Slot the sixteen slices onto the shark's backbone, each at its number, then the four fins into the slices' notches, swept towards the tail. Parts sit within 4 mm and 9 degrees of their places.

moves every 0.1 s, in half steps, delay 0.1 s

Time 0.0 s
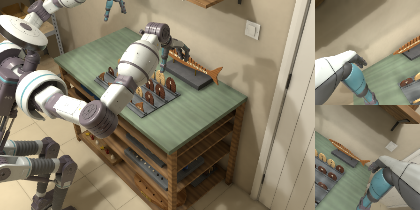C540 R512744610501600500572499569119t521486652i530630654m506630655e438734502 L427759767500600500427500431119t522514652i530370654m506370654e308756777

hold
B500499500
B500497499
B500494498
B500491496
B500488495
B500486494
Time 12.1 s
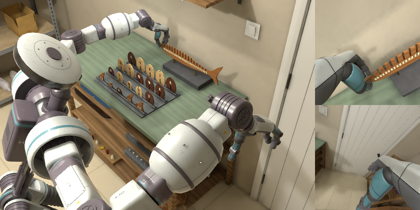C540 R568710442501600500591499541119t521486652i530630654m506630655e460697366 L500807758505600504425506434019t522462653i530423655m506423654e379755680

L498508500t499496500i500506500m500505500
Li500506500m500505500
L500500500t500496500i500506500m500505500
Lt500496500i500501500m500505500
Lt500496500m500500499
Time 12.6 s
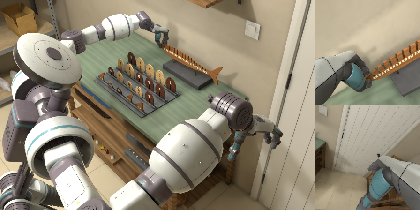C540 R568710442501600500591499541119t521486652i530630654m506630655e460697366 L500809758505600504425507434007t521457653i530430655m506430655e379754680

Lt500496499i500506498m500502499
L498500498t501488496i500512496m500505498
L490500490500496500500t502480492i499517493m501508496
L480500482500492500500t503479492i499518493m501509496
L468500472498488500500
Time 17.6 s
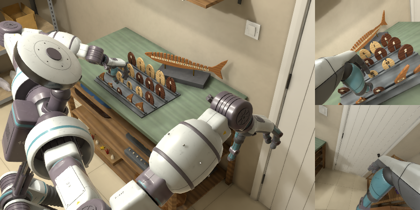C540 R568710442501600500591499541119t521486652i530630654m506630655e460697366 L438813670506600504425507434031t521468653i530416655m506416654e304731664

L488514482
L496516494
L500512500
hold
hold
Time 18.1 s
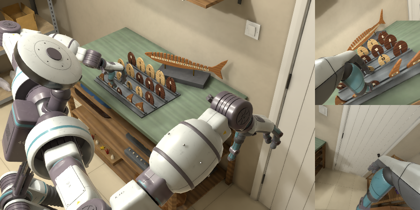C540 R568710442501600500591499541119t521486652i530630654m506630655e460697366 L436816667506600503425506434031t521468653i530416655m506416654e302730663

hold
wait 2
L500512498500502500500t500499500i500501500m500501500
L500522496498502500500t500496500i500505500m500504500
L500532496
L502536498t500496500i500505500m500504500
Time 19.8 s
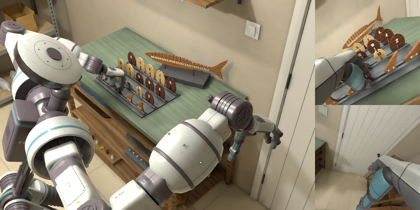C540 R568710442501600500591499541119t521486652i530630654m506630655e460697366 L436826666506600502424506435005t522457653i530433656m506431654e305732665

Lt499500500i500502499m500502500
L500496500t500495498i500508498m500500499
L500488500t501489496i500512497m500502498
L500478500t502484494i499514495m500504497e488504494
L504470500t502484495e494500496
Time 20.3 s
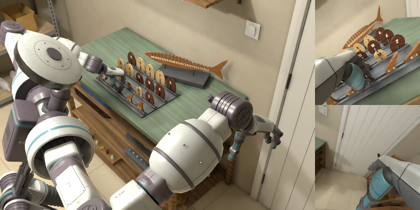C540 R568710442501600500591499541119t521486652i530630654m506630655e460697366 L436824666506600502424506435002t522456653i530434655m506433654e305732665

L512466500e498504500
L530462500e514510510
L552456502e536518522
L574448506
L588444510
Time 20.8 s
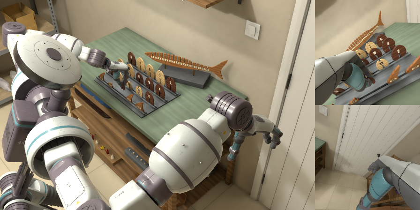C540 R568710442501600500591499541119t521486652i530630654m506630655e460697366 L444814666506600502424506435001t521455653i529435655m506433653e307734666

L594446510
L598448510500502500500
L600454512500510498500
L600458514502520498500
L602466516502528500500
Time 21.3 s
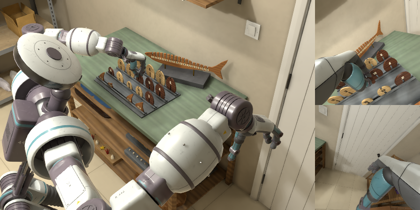C540 R568710442501600500591499541119t521486652i530630654m506630655e460697366 L469800669506600501421506439001t521455653i529435655m505433653e329742676

L604470518502532500500e582516520
L602474518500534498500
L598478518500536498500
R500498500 L594484518500538498500
L590488520502538498500
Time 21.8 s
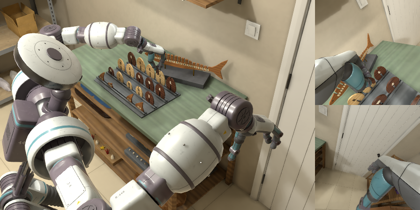C540 R568710442501600500591499541119t521486652i530630654m506630655e460697366 L496793673506600500406505466001t521455653i529435655m505433653e351747681

L588492520502536498500
L588494520502536500500
L588494520500536500500e590504496
L588496520500538498500
L590496522502538498500
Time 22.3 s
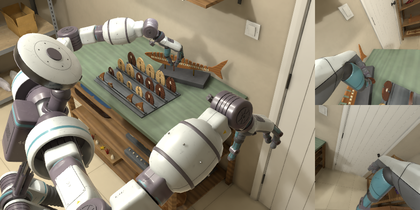C540 R568710442501600500591499541119t521486652i530630654m506630655e460697366 L519791679505600498400505499001t521455653i529435655m505433653e374750681

L594502522502536500500
L600500524502536500500
L604500526502536500500
L602498526502532498500e642492448
L596498524502526498500
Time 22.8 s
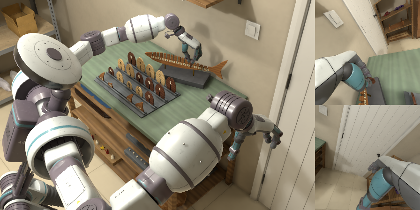C540 R568710442501600500591499541119t521486652i530630654m506630655e460697366 L545791685505600497406506532001t521455653i529435655m505433653e406753674

L584496522502518500500
L572496518504512500500
L554496516
L538498512
L520504510
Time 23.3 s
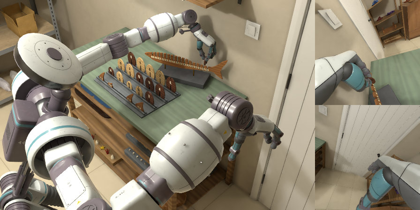C540 R568710442501600500591499541119t521486652i530630654m506630655e460697366 L564790689505600496411506544001t521455653i529435655m505433653e439748656

L506508506
L500510504
hold
L500500500
hold
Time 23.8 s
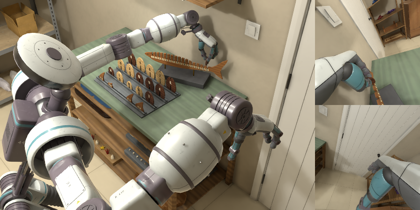C540 R568710442501600500591499541119t521486652i530630654m506630655e460697366 L566792690505600498410506544001t521455653i529435655m505433653e444746652

hold
hold
hold
L502500500498498500500
L502502500498496500500
L504502502500494500500
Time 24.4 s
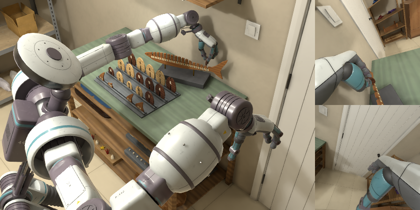C540 R568710442501600500591499541119t521486652i530630654m506630655e460697366 L566792690505600497410506543001t521455653i529435655m505433653e444747653

L502502502500494500500
L502502502500494498500
L502504502500496498500
L502512502500496500500
L500522500
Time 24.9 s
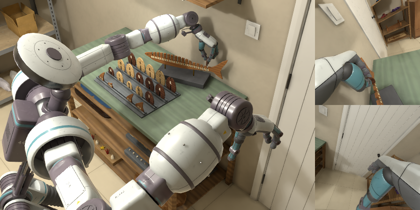C540 R568710442501600500591499541119t521486652i530630654m506630655e460697366 L566793691506600497408507539001t521455653i529435655m505433653e442748654

L500528500
L500524502
L500520500
L500520500
L500520500
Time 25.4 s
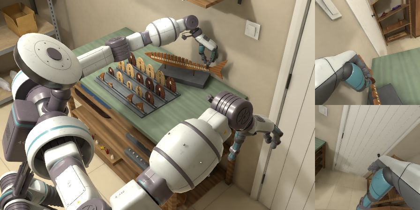C540 R568710442501600500591499541119t521486652i530630654m506630655e460697366 L566799691506600497408506538001t521455653i529435655m505433653e442751654

L500520500
L500518500
L500514500
hold
L500502500
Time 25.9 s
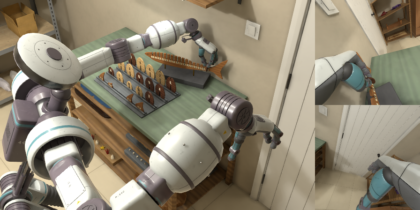C540 R568710442501600500591499541119t521486652i530630654m506630655e460697366 L566803691506600497408506538001t521455653i529435655m505433653e442753653

hold
hold
L500502500t503488497i500509497m500502500
Lt501496499i500503499m500501500
Lt500501500i500499500m500500499
Lm500500499
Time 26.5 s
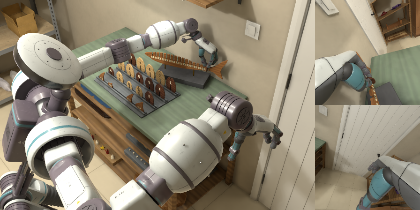C540 R568710442501600500591499541119t521486652i530630654m506630655e460697366 L566803691506600497408506538002t521455653i529434655m505432654e442753653

Lt500501500m500499500
L500498500t500501500i500500499m500499500
L500486500t500504500i500498499m500497500
L498474500t500508500i500491499m500492500e494480508
L494468498t501511500i500485500m500489501e486482514
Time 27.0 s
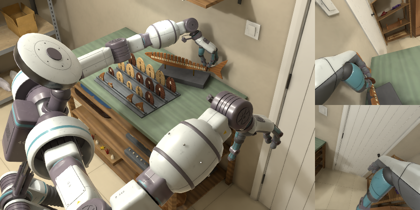C540 R568710442501600500591499541119t521486652i530630654m506630655e460697366 L566802691506600497408506538007t521459653i529432654m505429654e442753654

L484470498t501511500i500486500m500489500
L462476494t500506500m500493500
L436478492t500501500
L410486488
L394490486498498498500e362516570
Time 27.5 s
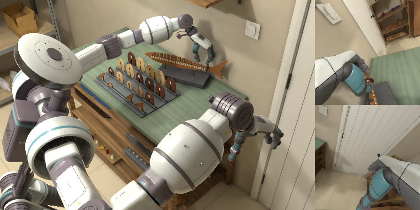C540 R568710442501600500591499541119t521486652i530630654m506630655e460697366 L557795689505600498408506538032t521469653i529416654m505417654e430752663

L386494486498490500500e354510562
L384500484498480500500e350502554
L386506482498470500500e350496544
L388510484496466500500e358488534
L392512486496464500500
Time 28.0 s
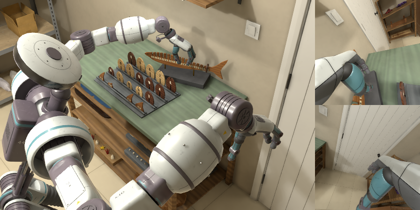C540 R568710442501600500591499541119t521486652i530630654m506630655e460697366 L528795685506600500403506522031t521468653i529416654m505417654e392754678

L398516490498462500500
L404516490498462500500
L408516490498462502500
L410518488498462502500
L412518490500462500500
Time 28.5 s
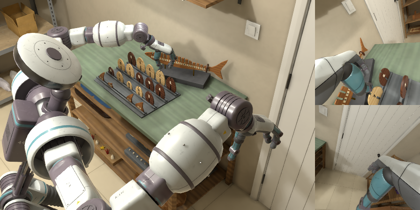C540 R568710442501600500591499541119t521486652i530630654m506630655e460697366 L502799682506600500401506487031t521468653i529416654m505417654e360750681

L410522490500462500500
L408522490500462502500
L404526490500462502500
L402528490500462502500
L400532492498464502500
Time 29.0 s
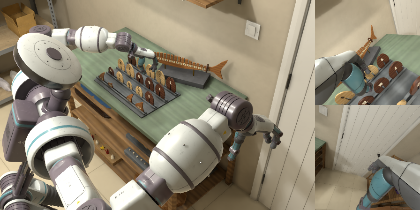C540 R568710442501600500591499541119t521486652i530630654m506630655e460697366 L477805679506600503411507454031t521468653i529416654m505417654e337746678

L400534492498468500500
L412534492500476500500
L426530494500484502500
L446526496500492502500
L462522498
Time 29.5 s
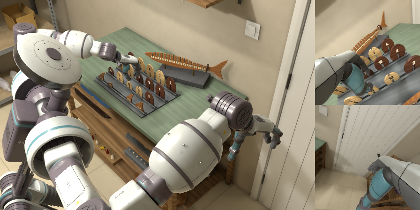C540 R568710442501600500591499541119t521486652i530630654m506630655e460697366 L454813677505600504424507435031t521468653i529416654m505417654e319739672

L480520498
L494516500
hold
L502504502
hold
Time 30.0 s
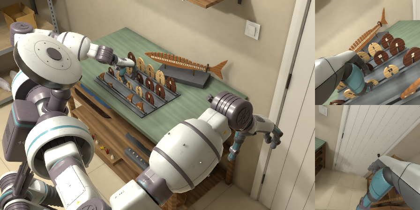C540 R568710442501600500591499541119t521486652i530630654m506630655e460697366 L450817677505600504424506435031t521468653i529416654m505417654e315737671

hold
hold
L500506500t500497500i500502500m501503500
L500512500t500496500i500504500m501504500
L500518502498500500500t500496500
L500522502t500497500i500504500m500504500
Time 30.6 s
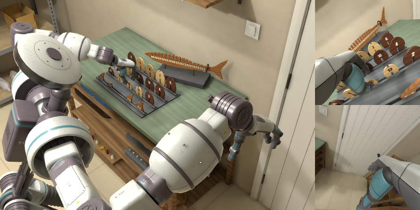C540 R568710442501600500591499541119t521486652i530630654m506630655e460697366 L450818677505600504424506435026t521466653i529419654m506420654e315737671

L500522502t500497500i500504500m500504500
L500520500i500504500m500504500
L500514500t500497500i500504500m500504500
L500508500t500497500i500504500m500504500
Lt500497500i500504500m500504500
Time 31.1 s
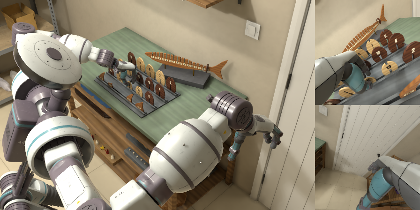C540 R568710442501600500591499541119t521486652i530630654m506630655e460697366 L451823678505600503424506435016t522462653i529425654m506426654e317738671

Lt500497500i501504500m500504500
Lt500497500i501504500m500504500
Lt500497500i500504500m500504500
Lt499497500i500504500m500504500
Lt499497500i500505500m500504500
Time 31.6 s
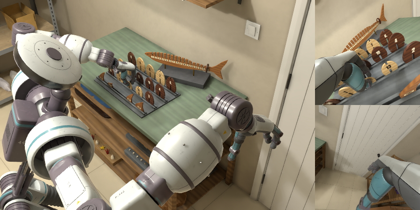C540 R568710442501600500591499541119t521486652i530630654m506630655e460697366 L451823678505600503424506435005t522457653i530431654m506432654e317738671

Lt500501500i500503500m499500500
L500496500t501495499i500503499m500501499
L500488500t501488496i499505497m500503498
L500478500t502484495i499508496m501505498
L504468502
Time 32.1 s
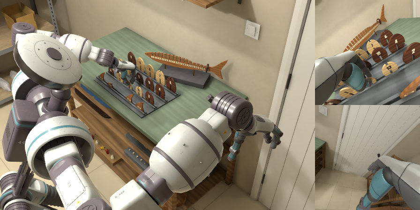C540 R568710442501600500591499541119t521486652i530630654m506630655e460697366 L451822678505600503424506435002t522455653i530433654m506433654e316738671

L512460502t501486496i500510497m500506498
L530446504500502500500
L548436508500508502500i500510496
L568430514500516500500
L580432516500524500500
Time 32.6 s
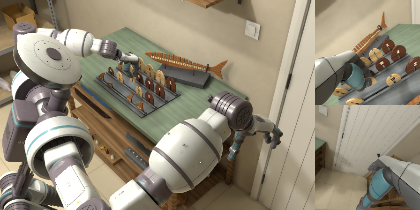C540 R568710442501600500591499541119t521486652i530630654m506630655e460697366 L458808679504600503422505438001t522455653i530434654m506434654e319738672

L588436518500532500500
L592444520500536500500e572520524
L594452520500536500500e578516522
L594458520500536498500e586510520
L592470518500538498500e584518516
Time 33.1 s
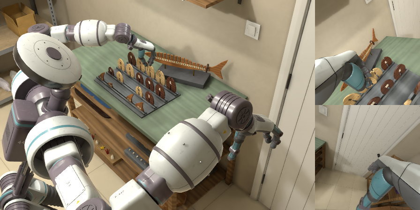C540 R568710442501600500591499541119t521486652i530630654m506630655e460697366 L481793684505600501407505464001t522455653i530434654m505434654e337744678

L592472518500538498500e590520512
L592480516500538500500e598514510
L592484516502538500500
L594488516502538498500
L598488516500538498500
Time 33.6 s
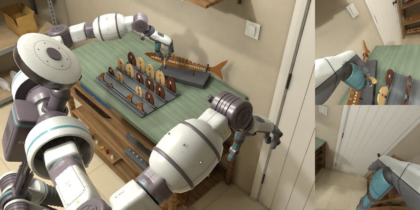C540 R568710442501600500591499541119t521486652i530630654m506630655e460697366 L506787688505600500400505498001t522455653i530434654m505434654e362748682

L600494514500536500500
L606496512502536500500
L610498512502534498500e638506470
L610502510502532498500e642498460
L608506510502528500500e648490448
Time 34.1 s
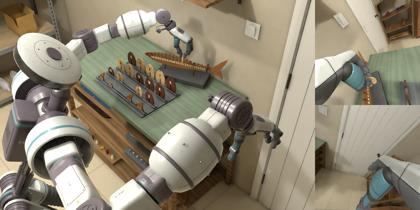C540 R568710442501600500591499541119t521486652i530630654m506630655e460697366 L533786692505600497405506530001t522455653i530434654m505434654e396752678

L604508508502522500500e646486438
L592510504e624484438
L576510502e600482444
L554512502
L536516504
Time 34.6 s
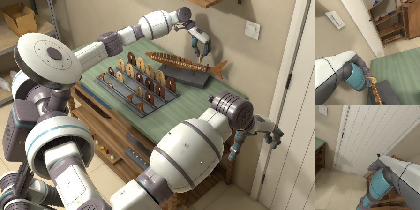C540 R568710442501600500591499541119t521486652i530630654m506630655e460697366 L557788693505600496410506543001t522455653i530434654m505434654e431748662

L518518506
L506516504502500500500
L500510502
hold
hold
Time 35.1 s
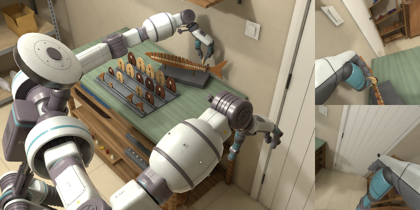C540 R568710442501600500591499541119t521486652i530630654m506630655e460697366 L561792693505600497410506543001t522455653i530434654m505434654e438748657

hold
hold
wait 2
L500502500502500498500
L500502500504502498500
L498504500506502498500i499508497m501506497
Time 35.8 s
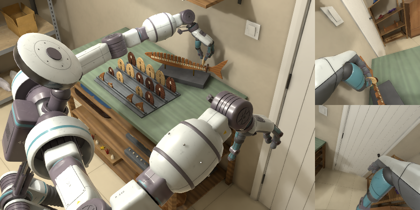C540 R568710442501600500591499541119t521486652i530630654m506630655e460697366 L561792693506600498410506543001t522455653i530434654m505434654e438748658

L500504498506502498500
L498512500504502498500
L500516500
L500522502
L500524500
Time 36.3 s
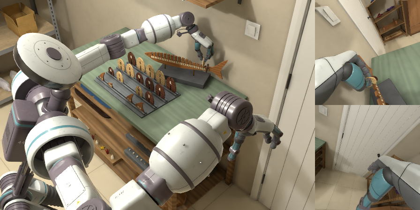C540 R568710442501600500591499541119t521486652i530630654m506630655e460697366 L561795693507600502411506544001t522455653i529433654m506434654e435750659

L498524500
L500522500
L500518500
L500516500
hold
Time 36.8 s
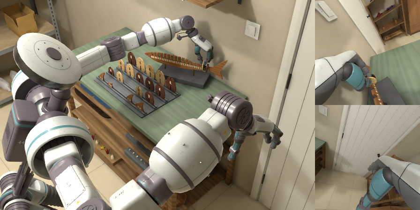C540 R568710442501600500591499541119t521486652i530630654m506630655e460697366 L561800693507600501411506544001t522455653i529433654m506434654e435753659

hold
hold
L500502500t500489497i500507498m500504498
Lt500496499i500502499m500502499
Lt500501500i500500499m500499500
Li500499500
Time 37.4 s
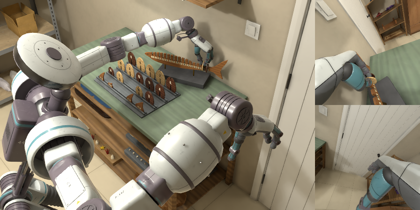C540 R568710442501600500591499541119t521486652i530630654m506630655e460697366 L561801693507600501411506544001t522455653i529433655m506433654e435754659

Lt500501500m500499500
L500496500i500499500m500499500
L500484500t500503500i500497500m500497500
L500472500t500507500i500492500m500492500
L498466500t500510500i500489500m500488500
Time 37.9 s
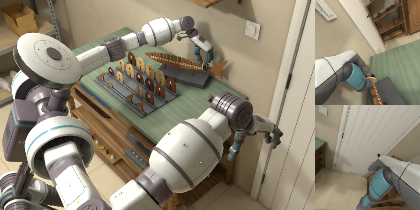C540 R568710442501600500591499541119t521486652i530630654m506630655e460697366 L561800693507600501411506544006t522457653i529431654m506431655e435753659

L492470500t500510500i500488500m500488500
L474484502t500506500m500492500e462496526
L452498504t500502500e432510540
L424504506500496500500e398520556
L404504506500492500500e374518562
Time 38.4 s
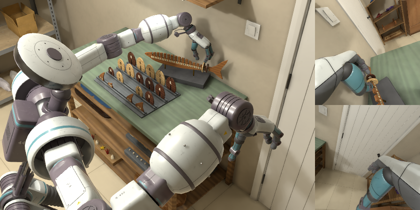C540 R568710442501600500591499541119t521486652i530630654m506630655e460697366 L556795693507600502410505544031t521468653i529417654m506417655e428752664

L392504504502486500500e360512560
L390504502504482500500e360502552
L390504500504478500500
L388504500504474500500
L390504500504470500500
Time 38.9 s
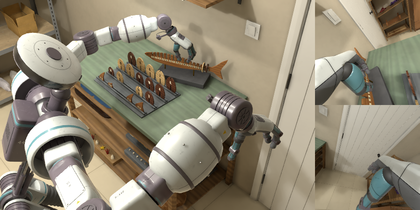C540 R568710442501600500591499541119t521486652i530630654m506630655e460697366 L529796695506600507405504532031t521468653i529416654m506417655e393754678

L390504502504470502500
L390506502506468502500
L390506504506466502500
L392508502506466502500e388470496
L392508504508464502500
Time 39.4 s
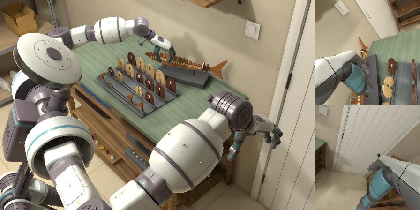C540 R568710442501600500591499541119t521486652i530630654m506630655e460697366 L500797695503599514400503503031t521468653i529416654m506417655e359750681

L394508506508464500500
L394510508506464502500
L392514510506466502500
L394514510508466502500
L394518512508466502500
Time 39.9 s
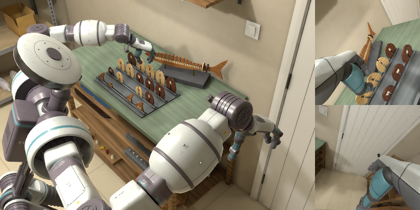C540 R568710442501600500591499541119t521486652i530630654m506630655e460697366 L471799697497598521404503472031t521468653i529416654m506417655e332743677

L396520516506468502500
L396524520506470502500
L398526522506472502500
L402528526506476502500e440476468
L410530528504480502500
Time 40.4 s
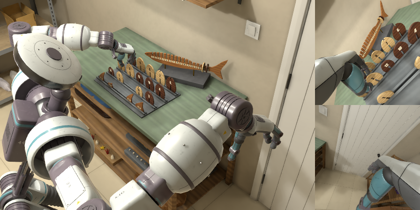C540 R568710442501600500591499541119t521486652i530630654m506630655e460697366 L443805702490596525416505446031t521468653i529416654m506417655e312735669

L424530530504486502500
L438530528502490502500
L456526522
L470524516
L484520512
